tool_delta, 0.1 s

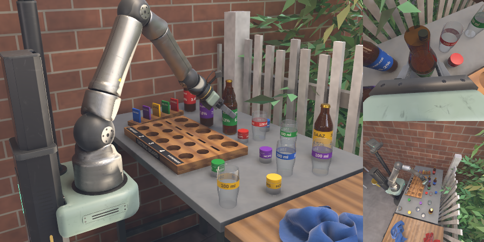R 180 436 1400, 74 67 10, 13 0 -99, 57. Base. Camera 522, -1 32 95, 100 3 0

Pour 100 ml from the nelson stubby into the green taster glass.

R500500500500500500491
